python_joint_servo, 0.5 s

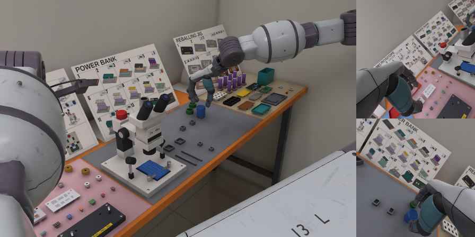R joints 108 54 -92 99 51 -57 57, 825 -268 80, 0 0 -100, 100 1 0, 47, tips 21 25 153, 30 92 154, 6 92 154. L joints 97 75 -64 107 79 -60 12, 726 419 225, 0 0 -100, -94 33 0, 42, tips 21 -27 153, 30 -89 155, 6 -89 154. Torso joints 407. Base. Camera 129 645 608, 59 -66 -47, -75 -66 -2
right.servo_j([1.885, 0.943, -1.600, 1.730, 0.883, -0.989, 1.001])
right.gripper.move(0.047)
right.move_thumb(0.021, 0.025, 0.153)
right.move_index(0.030, 0.092, 0.154)
right.move_middle(0.006, 0.092, 0.154)
left.servo_j([1.698, 1.314, -1.112, 1.864, 1.372, -1.044, 0.215])
left.gripper.move(0.042)
left.move_thumb(0.021, -0.027, 0.153)
left.move_index(0.030, -0.089, 0.155)
left.move_middle(0.006, -0.089, 0.154)
torso.move(0.407)
base.move(0.000, 0.000, 0.000)

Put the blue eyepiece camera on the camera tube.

right.servo_j([1.841, 0.931, -1.600, 1.707, 0.842, -0.961, 1.020])
right.move_thumb(0.021, 0.024, 0.153)
right.move_index(0.030, 0.091, 0.154)
left.servo_j([1.699, 1.314, -1.112, 1.865, 1.372, -1.045, 0.216])
